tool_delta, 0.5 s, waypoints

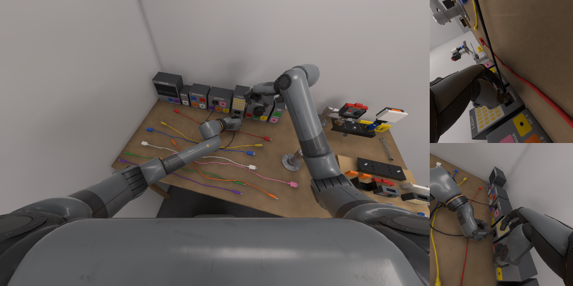R 179 458 480, -6 100 3, -70 -6 72, 18, tips 17 22 107, 26 70 109, 6 44 75, -13 40 67. L 109 581 526, 21 28 94, -96 -13 26, 0, tips 25 -42 123, 25 -60 123, 6 -35 76, -12 -33 68. Base. Head 0 58. Camera 1440, 0 85 53, 100 0 0

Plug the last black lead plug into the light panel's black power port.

R500500500500500500501t500500500i500500500m500500500r500500499 L500500500t502478488i499515494m500499499r500500500 B500500500
